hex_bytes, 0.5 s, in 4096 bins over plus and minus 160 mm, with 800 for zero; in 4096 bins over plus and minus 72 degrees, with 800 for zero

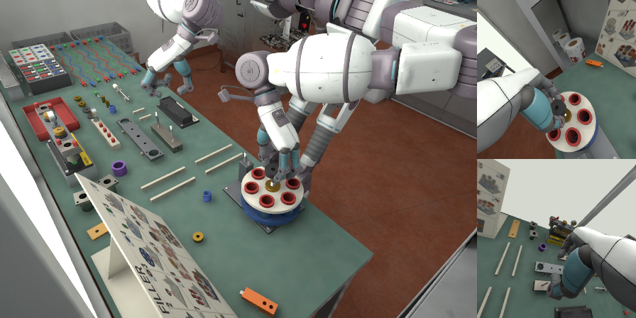R -185 484 815, 0 100 0, -95 0 -32, 26, tips 24 26 134, 25 90 135, 9 54 93. L 110 559 593, -1 100 -1, -63 0 78, 37, tips 21 -28 153, 34 -85 155, 9 -85 154. Base. Camera 710, 2 67 75, 100 -3 0

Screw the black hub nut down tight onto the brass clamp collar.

800800800800800800C838008008008008008008008008007DA80587E800800800CFA800800800800800800800800800800800800
